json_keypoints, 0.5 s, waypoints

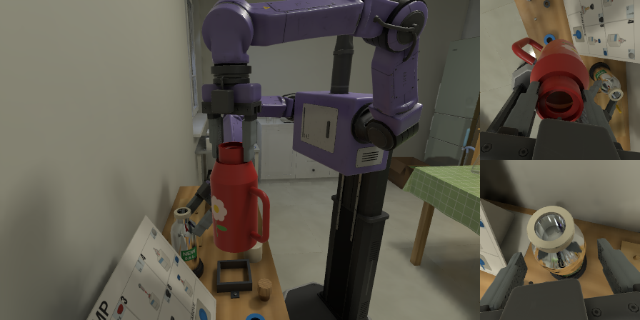R 610 105 165, 71 13 -69, 17 -99 -1, 94. L 553 324 429, -1 0 -100, 73 -68 -1, 53. Base. Camera 694 763 564, -32 -90 -31, -94 34 -1
{"right": {"points": [524.4, 89.3, 247.9, 600.2, 160.9, 165.7, 619.8, 48.6, 165.0]}, "left": {"points": [553.2, 323.6, 549.3, 579.3, 299.0, 429.1, 525.8, 348.6, 429.5]}, "base": [0.0, 0.0, 0.000]}

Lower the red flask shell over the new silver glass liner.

{"right": {"points": [455.2, 77.1, 268.2, 515.5, 145.9, 171.8, 535.3, 33.6, 171.5]}, "left": {"points": [553.0, 249.3, 566.0, 579.1, 232.4, 445.9, 525.7, 266.0, 446.1]}, "base": [0.1, 0.0, 0.000]}
